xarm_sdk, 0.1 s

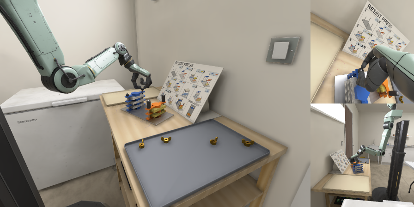R 548 239 116, 0 0 -100, 97 -26 0, 5, tips 22 37 129, 24 69 131, 8 54 78, -13 51 69. Base. Camera 247 -593 373, 39 84 -37, 90 -42 -2
arm.set_servo_cartesian([548.2, 239.3, 116.4, 179.9, 0.1, 75.1])
arm.set_gripper_position(36)
arm.move_thumb(22.5, 37.3, 128.8)
arm.move_index(24.5, 68.8, 131.2)
arm.move_middle(8.3, 53.6, 78.1)
arm.move_ring(-13.3, 51.1, 69.2)
base.move(0.0, 0.0, 0.0)

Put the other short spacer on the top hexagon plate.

arm.set_servo_cartesian([548.4, 239.5, 110.0, 179.9, 0.0, 75.1])
arm.set_gripper_position(0)
arm.move_thumb(23.1, 41.5, 127.1)
arm.move_index(25.3, 64.2, 129.0)
arm.move_middle(8.3, 53.2, 78.4)
arm.move_ring(-13.3, 51.2, 69.2)
base.move(0.1, 0.0, 0.0)
